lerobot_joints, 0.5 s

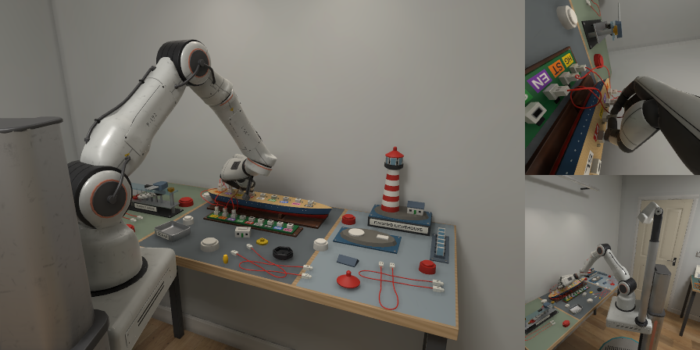R joints 30 41 100 -68 -62 8, 751 -177 77, 72 -12 -68, 33 93 19, 0, tips 24 54 154, 26 81 156, 9 64 90, -14 61 80, -32 59 72. Torso joints 554. Base. Camera -574 -410 534, 95 11 -29, 11 -99 -2
{"j1.pos": 30.3, "j2.pos": 41.4, "j3.pos": 100.3, "j4.pos": -67.8, "j5.pos": -61.5, "j6.pos": 7.8, "grip.pos": 0, "thumb_x.pos": 23.7, "thumb_y.pos": 53.9, "thumb_z.pos": 153.9, "index_x.pos": 26.1, "index_y.pos": 80.6, "index_z.pos": 155.6, "middle_x.pos": 8.9, "middle_y.pos": 63.8, "middle_z.pos": 89.5, "ring_x.pos": -14.2, "ring_y.pos": 61.4, "ring_z.pos": 79.7, "little_x.pos": -31.6, "little_y.pos": 59.5, "little_z.pos": 72.4, "t1.pos": 554.4, "forward.pos": 0.0, "left.pos": 0.0, "turn_left.pos": 0.0}

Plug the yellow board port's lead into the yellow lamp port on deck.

{"j1.pos": 30.8, "j2.pos": 43.0, "j3.pos": 99.8, "j4.pos": -66.0, "j5.pos": -63.8, "j6.pos": 8.0, "grip.pos": 0, "thumb_x.pos": 28.3, "thumb_y.pos": 77.6, "thumb_z.pos": 140.6, "index_x.pos": 31.3, "index_y.pos": 57.6, "index_z.pos": 140.8, "middle_x.pos": 8.9, "middle_y.pos": 64.0, "middle_z.pos": 90.4, "ring_x.pos": -14.4, "ring_y.pos": 61.7, "ring_z.pos": 79.3, "little_x.pos": -30.9, "little_y.pos": 58.7, "little_z.pos": 72.5, "t1.pos": 554.0, "forward.pos": 0.0, "left.pos": 0.0, "turn_left.pos": 0.0}
